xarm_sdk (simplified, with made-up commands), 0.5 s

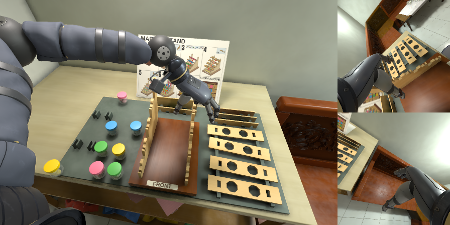R 399 -457 1147, 0 0 -100, 100 0 0, 96, tips 15 -12 123, 21 106 124, 4 106 125, -13 107 122, -28 104 102. L 489 90 989, 5 0 -100, -12 99 0, 96, tips 15 12 123, 24 -106 124, 6 -106 125, -10 -40 66, -22 -39 60. Base. Head 22 46. Camera 125 30 1374, 64 26 -72, 38 -93 0
right.set_servo_cartesian([398.7, -457.0, 1147.4, -180.0, 0.0, 90.0])
right.set_gripper_position(850)
right.move_thumb(14.9, -12.0, 123.1)
right.move_index(21.1, 105.6, 124.2)
right.move_middle(3.9, 106.3, 125.3)
right.move_ring(-12.5, 106.7, 121.6)
right.move_little(-28.2, 104.4, 102.2)
left.set_servo_cartesian([488.5, 90.0, 989.1, -179.9, 2.8, -173.1])
left.set_gripper_position(850)
left.move_thumb(14.8, 12.0, 122.9)
left.move_index(23.5, -105.5, 124.3)
left.move_middle(6.3, -106.2, 125.4)
left.move_ring(-10.0, -39.7, 66.4)
left.move_little(-21.6, -39.4, 60.1)
base.move(0.0, 0.0, 0.0)
head.move(22.1, 46.0)

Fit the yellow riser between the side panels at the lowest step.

left.set_servo_cartesian([494.2, 79.5, 1015.9, -182.4, 1.7, -193.9])
left.set_gripper_position(499)
left.move_thumb(15.0, -13.1, 124.8)
left.move_index(23.4, -79.2, 125.4)
left.move_middle(6.2, -83.3, 125.4)
left.move_ring(-10.1, -39.8, 67.0)
left.move_little(-21.5, -39.3, 60.0)
